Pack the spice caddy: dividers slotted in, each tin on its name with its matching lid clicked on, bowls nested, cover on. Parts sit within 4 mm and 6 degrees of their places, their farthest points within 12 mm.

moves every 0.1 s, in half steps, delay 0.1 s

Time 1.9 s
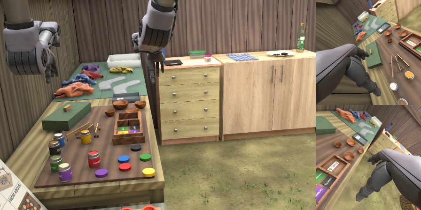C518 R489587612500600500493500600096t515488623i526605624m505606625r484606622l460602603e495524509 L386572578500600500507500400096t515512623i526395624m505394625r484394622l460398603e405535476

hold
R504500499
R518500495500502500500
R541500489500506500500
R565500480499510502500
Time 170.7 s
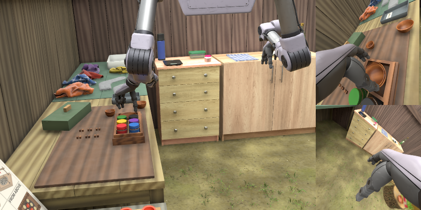C518 R640589666500600500505500600096t515488623i526605624m505606625r484606622l460602603e632562564 L458622630501600499576499435082t515501625i525405625m505404625r489460566l473462559e482554535

L518492599t500497500i500503500m500502500r500500501
L518500606t500488500i500506500m500506500r500500498l500500499
L518500606t500501500i500499500m500501500r500500499l500500501
L518498606502500501500l500500501
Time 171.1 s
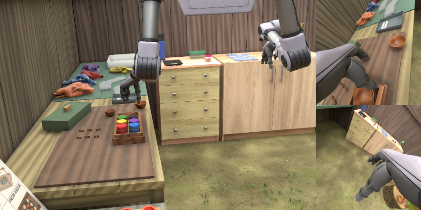C518 R640589666500600500505500600096t515488623i526605624m505606625r484606622l460602603e632562564 L463622652501600499576499435068t515493625i524410626m505409625r489460565l473463559e488563556

L518498606t500507499r500500501l500500501
L519500608
L520502606
L518510599
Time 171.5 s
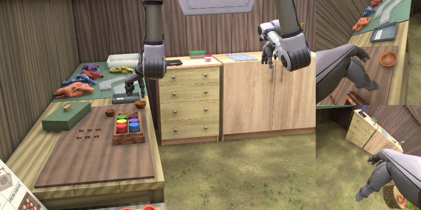C518 R640589666500600500505500600096t515488623i526605624m505606625r484606622l460602603e632562564 L467622675501600499576499435078t515500624i525407625m505407625r489460566l473463560e494565578

L515520588
L510530555
L504530522
L499522502
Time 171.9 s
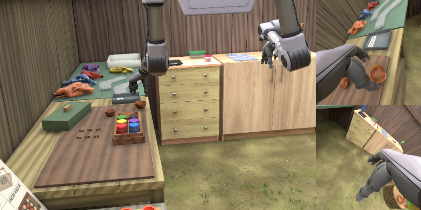C518 R640588666500600500505500600096t515488623i526605624m505606625r484606622l460602603e632562564 L470626688501600499576499435078t515500624i525407625m505407625r489460566l473463560e496564591

L500510500
L500502500502498501500
hold
hold
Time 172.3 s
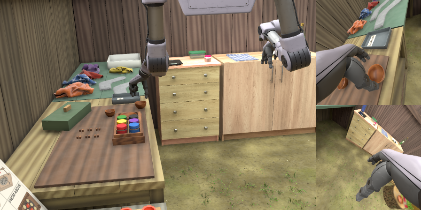C518 R640589666500600500505500600096t515488623i526605624m505606625r484606622l460602603e632562564 L470628688500600500576500435078t515500624i525407625m505407625r489460566l473463560e496564592

hold
L500508500
L500520500500502500500
L500530500
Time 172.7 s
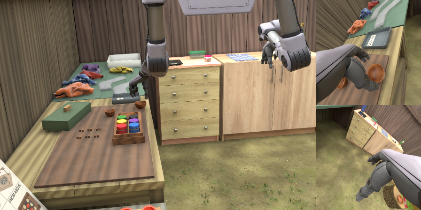C518 R640589666500600500505500600096t515488623i526605624m505606625r484606622l460602603e632562564 L470630688500600500576500435078t515500624i525407625m505407625r489460566l473463560e496564592

L501536498
L501532498
L500522500t500497500i500502500m500502500
L499512502t500493500i500505500m500505500
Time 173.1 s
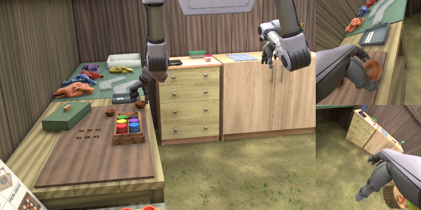C518 R640589666500600500505500600096t515488623i526605624m505606625r484606622l460602603e632562564 L470637688500600500576500434077t515499624i525407625m505407625r489460566l473463560e496564594

L500506500t500490500i499508500m500508500
Lt500489500i499510500m500510500
L500502500t500495500i499511500m500511500
Lt500499500i500499500m500501500
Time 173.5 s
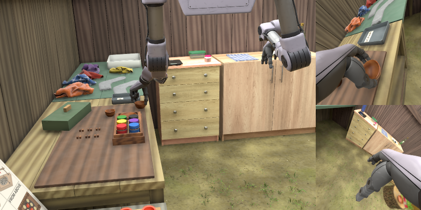C518 R640589666500600500505500600096t515488623i526605624m505606625r484606622l460602603e632562564 L470638688500600500576500435060t515491624i524416626m505416626r489460566l473463560e496563595

L500500500t501482499i500505500m500505499r500500499l500500499
Lt503463494i499513499m500512497r500500497l500500497
Lt504454487i498522497m500521494
L500498500t504457488r500500497l500500497
